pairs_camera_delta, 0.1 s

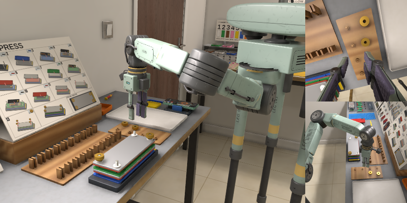R -59 43 1054, -3 95 30, 70 -19 69, 35. Base. Camera 1306, 3 -95 -31

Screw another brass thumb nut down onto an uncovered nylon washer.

position x=-3 y=+6 z=+40 rotation rx=+1.1 ry=-13.9 rz=-4.6
